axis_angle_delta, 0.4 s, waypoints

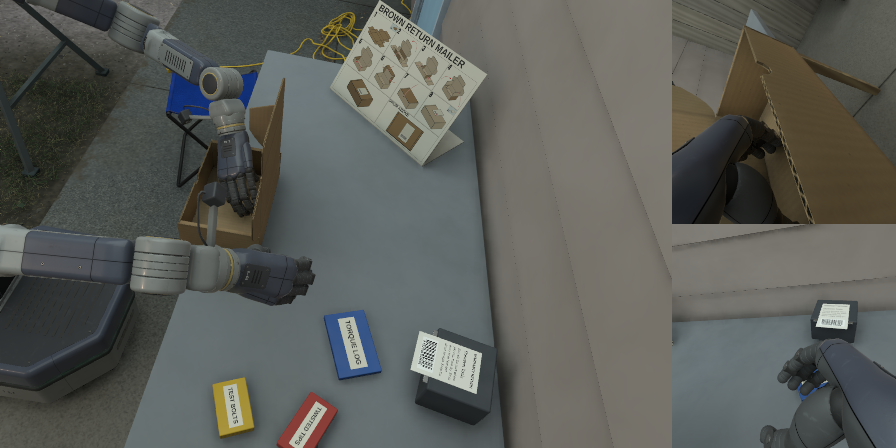R 753 -217 989, 12 70 -71, 99 -16 0, 48, tips 15 15 124, 21 78 125, 4 79 126, -12 79 121, -27 80 109. L 633 38 833, 46 -3 -89, -1 100 -4, 89, tips 8 5 124, 17 -100 124, 4 -98 125, -12 -98 122, -28 -99 105. Base. Camera 793 -675 1663, 4 63 -77, 98 12 15

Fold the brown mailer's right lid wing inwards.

right position: 0.1 5.2 -0.2; rotation: -0.73 -0.30 -0.62 0.1; gripper: 4.8; thumb: 0.0 -0.1 0.0; index: 0.0 0.0 0.0; middle: 0.0 0.1 0.0; ring: 0.0 0.0 0.0; little: 0.0 0.0 0.0
left position: -0.1 0.2 -1.4; rotation: 0.58 0.78 -0.24 1.4; gripper: 8.7; thumb: 0.8 -0.1 0.1; index: 0.5 0.4 0.2; middle: 0.0 0.0 0.0; ring: 0.0 0.0 0.0; little: 0.0 0.1 0.0
base: 0.0 0.0 0.0
